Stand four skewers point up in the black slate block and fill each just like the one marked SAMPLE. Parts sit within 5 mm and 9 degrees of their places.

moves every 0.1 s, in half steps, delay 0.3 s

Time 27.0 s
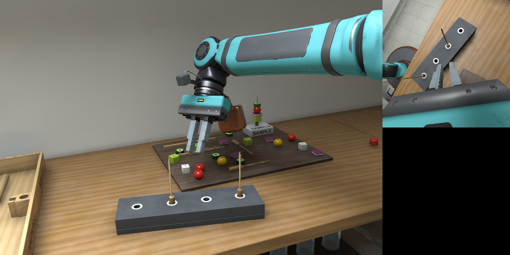C518 R505574429474585455420507560016

R599532583517538484500
R599534582518540486500
R596538580518540486500
R587540572518538488500
R577540564516534490500
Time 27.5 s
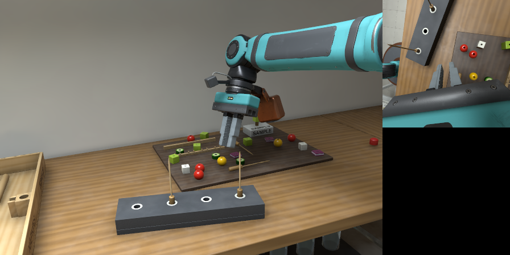C518 R523580445475592470438508578016

R559538549515530493500
R544536536511524496500
R529532521507516496500
R517526513
R509516506504504499500
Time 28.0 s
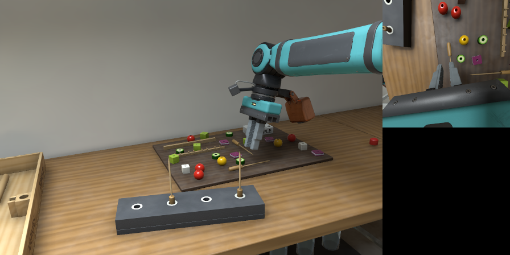C518 R539588459476596487460502591016

hold
hold
R502498498
hold
hold
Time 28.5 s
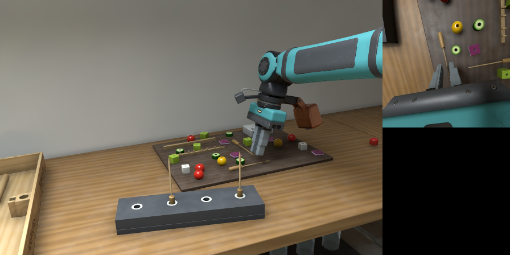C518 R542593461476597491465500594016

R502510498
R502524498
R502534498
R502534498
R502528498
R502518498
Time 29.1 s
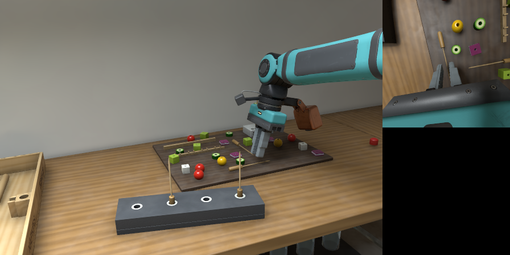C518 R542595461476597491465500594016

R502508500
R502504500
hold
R502498498500500500490
hold
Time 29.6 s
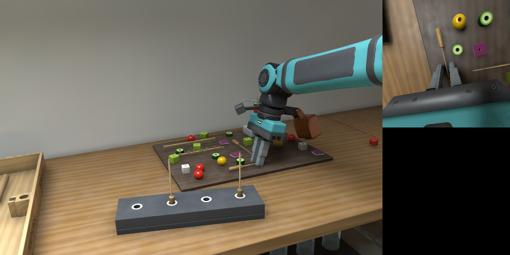C518 R542600461476597491465500594016

hold
hold
hold
hold
R500476498
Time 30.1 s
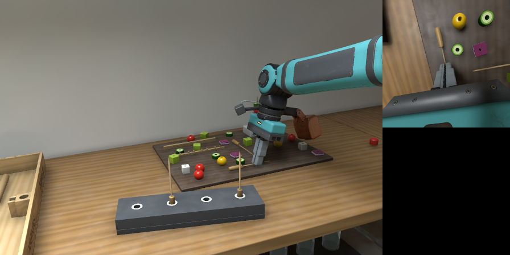C518 R542600461476597491465500594003

R499456494504498499500
R494442489516492497500
R490444484525486495500
R485450477535480491500
R482454473538478488500
R479458468540478487500
